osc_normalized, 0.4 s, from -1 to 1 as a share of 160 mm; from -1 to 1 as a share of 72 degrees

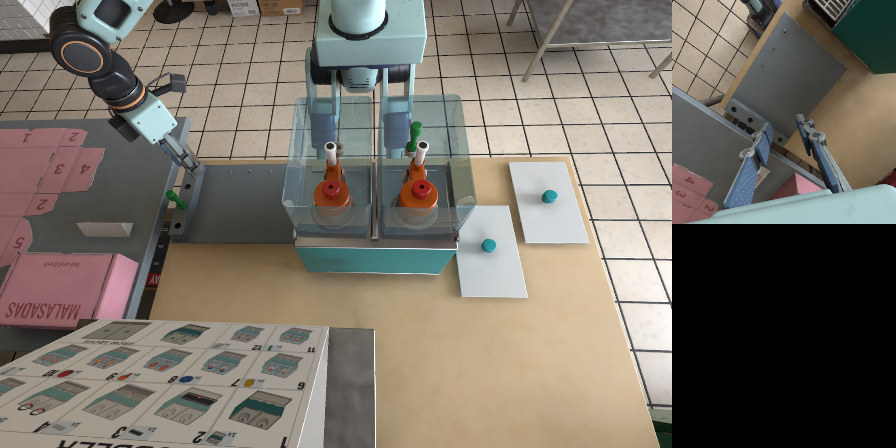R 439 -366 229, 1 1 -100, 61 80 1, 42. Base. Camera 828 21 780, -41 -9 -91, -5 100 -7

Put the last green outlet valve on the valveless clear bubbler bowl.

[0.051, -0.497, -0.344, 0.005, 0.000, -0.079, 0.39, 0.000, 0.000, 0.000]
